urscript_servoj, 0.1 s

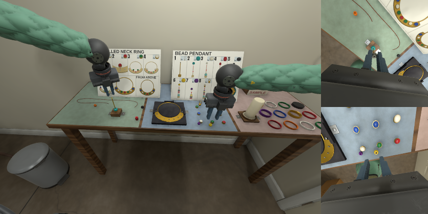R joints 105 54 -106 130 -85 82 -110, 578 -190 72, -2 0 -100, 8 -100 0, 30. L joints -28 133 25 130 100 -60 94, 613 320 146, 18 11 -98, 55 -84 0, 14. Torso joints 501. Head 7 41. Camera 143 10 488, 75 9 -66, 12 -99 0
servoj([1.8385, 0.9394, -1.8450, 2.2719, -1.4748, 1.4270, -1.9142]) # right
rq_move(186) # right
servoj([-0.4894, 2.3136, 0.4434, 2.2702, 1.7504, -1.0470, 1.6390]) # left
rq_move(222) # left
set_torso([0.501])
set_head([0.1197, 0.7094])

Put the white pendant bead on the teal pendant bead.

servoj([1.8057, 0.9534, -1.8640, 2.2824, -1.5404, 1.4074, -1.8863]) # right
servoj([-0.4907, 2.3146, 0.4435, 2.2693, 1.7507, -1.0470, 1.6385]) # left
rq_move(235) # left
